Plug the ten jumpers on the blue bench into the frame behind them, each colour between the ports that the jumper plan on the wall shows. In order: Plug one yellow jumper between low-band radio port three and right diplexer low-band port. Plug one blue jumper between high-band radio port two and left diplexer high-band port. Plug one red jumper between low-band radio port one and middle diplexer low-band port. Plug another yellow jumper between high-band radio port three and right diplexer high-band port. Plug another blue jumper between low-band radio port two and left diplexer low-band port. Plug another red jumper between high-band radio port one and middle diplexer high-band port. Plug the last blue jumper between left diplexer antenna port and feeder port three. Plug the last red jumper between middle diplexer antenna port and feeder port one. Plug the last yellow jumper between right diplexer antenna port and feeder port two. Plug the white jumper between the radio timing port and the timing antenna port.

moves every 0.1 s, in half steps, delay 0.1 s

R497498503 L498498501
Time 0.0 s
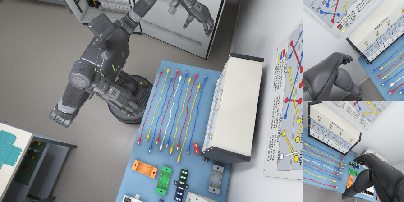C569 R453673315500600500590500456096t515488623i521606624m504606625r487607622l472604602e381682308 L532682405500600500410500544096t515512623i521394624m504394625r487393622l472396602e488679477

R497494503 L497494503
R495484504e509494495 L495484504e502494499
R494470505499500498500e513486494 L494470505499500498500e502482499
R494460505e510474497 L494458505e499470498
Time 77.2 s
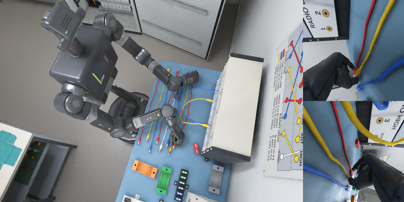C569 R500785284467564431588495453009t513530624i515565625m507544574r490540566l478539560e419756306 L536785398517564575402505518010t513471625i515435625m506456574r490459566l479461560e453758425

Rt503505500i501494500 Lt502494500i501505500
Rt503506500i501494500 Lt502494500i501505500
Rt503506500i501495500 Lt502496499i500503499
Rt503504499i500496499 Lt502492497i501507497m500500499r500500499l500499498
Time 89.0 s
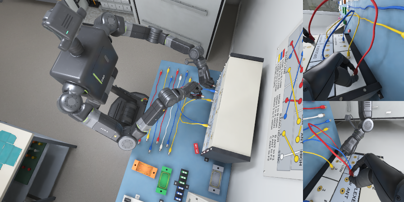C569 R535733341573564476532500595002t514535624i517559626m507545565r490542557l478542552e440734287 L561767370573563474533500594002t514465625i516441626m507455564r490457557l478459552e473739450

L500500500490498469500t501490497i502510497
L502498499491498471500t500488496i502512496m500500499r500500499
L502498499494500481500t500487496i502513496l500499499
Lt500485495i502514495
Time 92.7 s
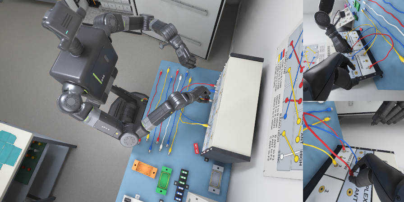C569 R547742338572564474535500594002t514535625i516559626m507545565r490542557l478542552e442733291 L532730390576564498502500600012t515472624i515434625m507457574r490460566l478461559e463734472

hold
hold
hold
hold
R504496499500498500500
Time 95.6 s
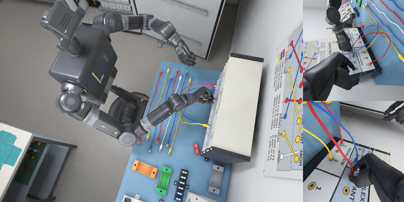C569 R552742337584544469535499594000t513537624i516558625m507545563r490543556l478542551e439737292 L532729392577564500499500600012t515472624i515434625m507457574r490460566l478461559e463734472

hold
R514496483
R509496489t504527488i504473487
R504496492t501510497i501490497
R499496498t500499500i499500500
R498496501500502500500t500499500i499501500
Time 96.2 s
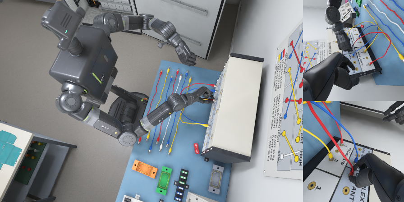C569 R552742337584544469535499594001t514536624i517559626m507545563r490543556l478542551e439738293 L532729392577564500499500600012t515472624i515434625m507457574r490460566l478461559e464734472

R496492501t500499500i500501500
R484484503502500506500t500499500i500502500
R471472507504498511500i500501499
R454460506505498515500t500495499i499504499m500500502r500499502l500499501
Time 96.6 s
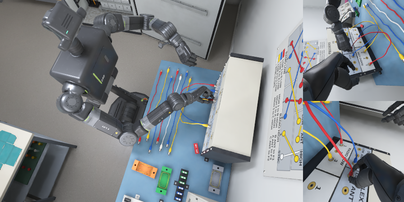C569 R551740338583547469536499593005t514533624i516561626m507545563r490543556l478542551e439737292 L533729391576564500499500600012t515472624i515434625m507457574r490460566l478461559e464734472

R442456502505500517500t501495500i499503500m500500504r500498506l501498505
R435470481507512515500m500499504r500499504l501499503
R435488460505524509500m499499507r500497504l501498503 Lt500499500
R437506440503534503500m499500504r500498504l501498503 L497500499500496500500t500497500i500502500
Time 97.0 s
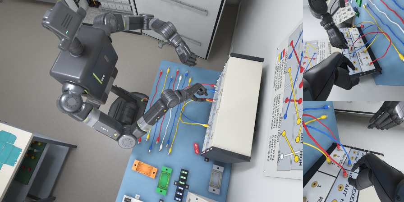C569 R539734336576556467540499592011t514529624i515565626m507544567r490541561l478540555e436738288 L533729392576564500499500600012t515472624i515434625m507457574r490460566l478461559e463734472

R441512433503538501500m499501504e451540497 L496502499500494500500t500499500i500501500
R440518429503542501500m500500502 L492510502500484500500t500497500i500503500
R440518429502542499500m500500502r500501502l500500501 L492518507500474500500t501492498i501509498m500500498r500500498l501500498
R442518428500540500500m500500502 L488522508500466500500t500499500i500501500m500499500r500500501l501500500
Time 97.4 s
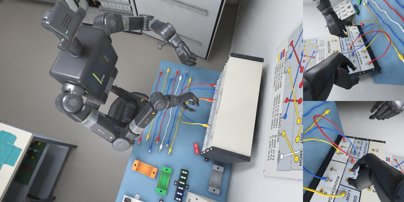C569 R526737322564558449563498577011t514528624i515565626m506544572r490539565l479538558e425746287 L532731392576565507491500600007t515469624i515437625m507457574r490460566l478461559e462737470

R442518428500540500500m500500502l500501501 L488524508502462499500t500504501i500496501m500499501r500500501
R442518428500540500500 L488526510502460499500i499495501
R444518428502540499500l500501501 L490528509500460500500
R444516428503540501500 L490528509499460498500
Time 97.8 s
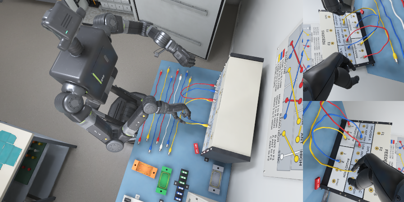C569 R513741306547558434582497556011t514528624i515564626m506544574r490540566l479539559e415751286 L530737396571565527465500594010t515471624i515436625m507456574r490460566l479461559e459744463

R444518428503540501500 L491526511502460499500
R444518428500540500500 L491526511502460499500
R444518430500540500500 L493526511500460500500
R444518428501542502500 L491528511500460500500
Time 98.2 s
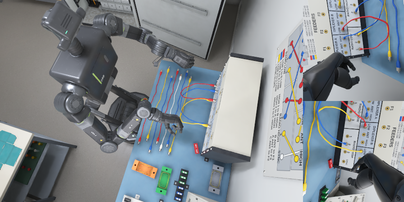C569 R502744293530560425594496534011t514528624i515564626m506544574r490540566l478539559e409753285 L528742398563564544442500582010t515471624i515436625m507456574r490460566l479461559e457749456

R445516427503542501500 L493530513502460499500
R449518430502540499500 L497534509502460499500
R455524437502540499500 L501544502500460500500
R473542456503540501500 L511564488500460500500
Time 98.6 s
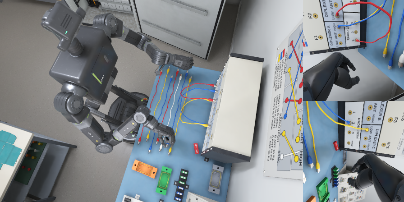C569 R490748278507561421600496506011t514528624i515564626m506544574r490540566l478539559e402755285 L527749401547564560421500562010t515471624i515436625m507456574r490460566l479461559e455754447

R497558476503540503500 L520582477500462500500
R515572493504538505500 L523586467502468499500
R525574505505536503500 L521576462502476499500
R528568514505528503500 L512556458500486500500
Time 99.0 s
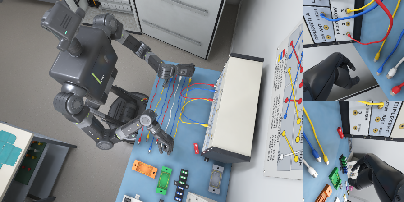C569 R487760271483563424597498477011t514528624i515564626m506544574r490540566l478539559e403758291 L529764398529564571408500538010t515471624i515436625m507456574r490460566l479461559e453757435

R527556519503520501500 L503534461
R519536519 L498516473
R514520517 L498506486
R506506511 L498500494
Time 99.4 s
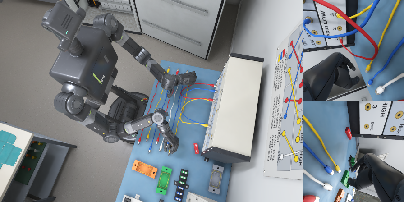C569 R492773275471564429592500462011t514528624i515564626m506544574r490540566l478539559e411758301 L531774389525564573405499532010t515471624i515436625m507456574r490460566l479461559e453758425

R501500504e503498495
R498498501
L499498503500498500500
hold
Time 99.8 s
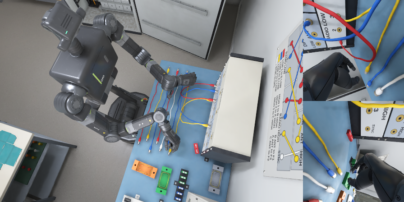C569 R493773275471564429593500462011t514528624i515564626m506544574r490540566l478539559e411758300 L531774389525564573405500533010t515471624i515436625m507456574r490460566l479461559e453758425

L498498501
hold
hold
hold
R499498503
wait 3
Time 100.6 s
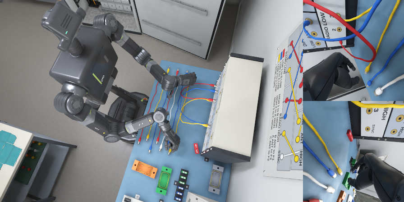C569 R493773276471564429593500462011t514528624i515564626m506544574r490540566l478539559e411758300 L531774389524564573405500532010t515471624i515436625m507456574r490460566l479461559e453757425

R498508501499500498500 L498508501499502496500
R498520501499498496500 L498520501498502494500
R496534499498496494500e480502483 L499534503498500494500
R494538500498496492500e481498473 L498538501498500492500
R496536499498498494500e485498480 L498536501
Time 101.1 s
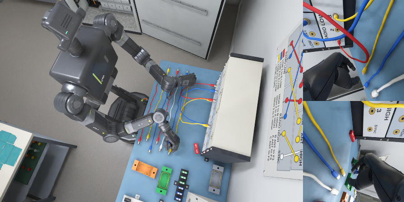C569 R493778276474564428593498464011t514528624i515564626m506544574r490540566l478539559e409759299 L531778389526564572405503532010t515471624i515436625m507456574r490460566l479461559e451758426

R498530501 L498530501
R498522501 L500520500
R498514501 L498514501
R500506500 L498506501
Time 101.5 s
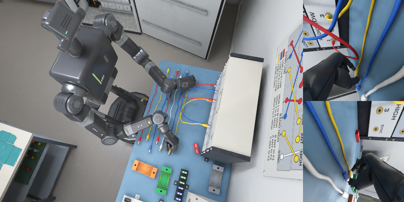C569 R493785275476564427593495464011t514528624i515564626m506544574r490540566l478539559e406759297 L531785389528564572406505532010t515471624i515436625m507456574r490460566l479461559e449759427

Rt502501500
hold
Rt503503500i500497500 Lt502497500i500502500
Rt502505500i500495500 Lt502495500i501504500
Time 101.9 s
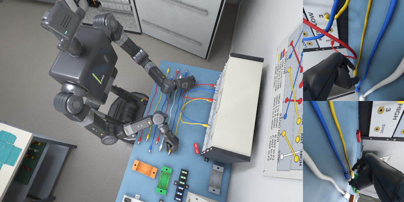C569 R493785275476564427593495464011t513528624i515564626m506544574r490540566l478539559e406759297 L531785389528564572406505532010t513471624i515436625m507456574r490460566l479461559e449759426

Rt502505500i500494500
Rt503505500i501494500 Lt502495500i501504500
Rt502505500i501493500 Lt502495500i500504500
Rt502503500i501492499 Li500505500
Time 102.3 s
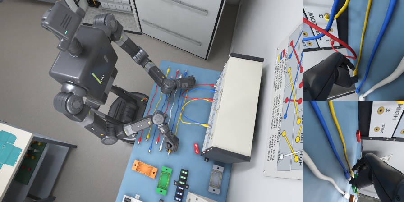C569 R493785275476564427593495465004t513533624i515560626m506544574r490540566l478539559e406759297 L531785389528564572406505532004t514466624i516439626m507456574r490460566l479461559e449759426

R498502501t502504499i501494498 Lt502496499i500504499
Rt503508497i502490496m500500497r500500498l501500498 Lt502490497i501510497m500501498r500500498l500500498
Rt503512496i503487495r500500497 Lt503486496i503514496m500500497r500500497
Ri502487495m500500497r500500497l501500497 Li502513496m500500497r500500497l500500497
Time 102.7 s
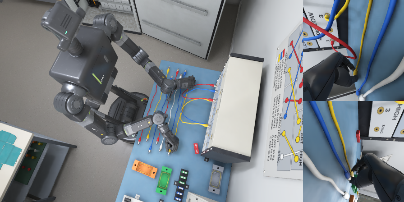C569 R493785275476564427593495465003t513534624i516558626m506544573r490540566l479539559e406759297 L531785389528564572406505532002t513465624i516441626m507456574r490460566l479461559e449759426

Rm500500497r500500497 Lm500500497r500500497
Rm500500497r500500497l501500498 Li502513495m500500497r500500497l501499498
Rm500500497r500500497l500500498 Lm500500497r500500497l501499498
hold
